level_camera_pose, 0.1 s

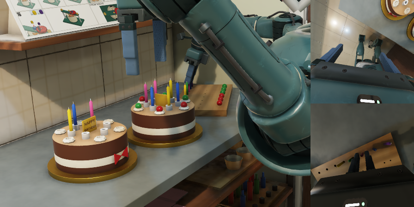R 100 361 1605, -32 94 14, 42 0 91, 18. L -22 139 787, 0 100 0, 39 0 92, 110. Base. Camera 427, -2 27 96, 100 6 0
R525590651468594514542500591018 L494535447500600500539500592110 B500500500

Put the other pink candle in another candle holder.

R524592651468594514542500591018
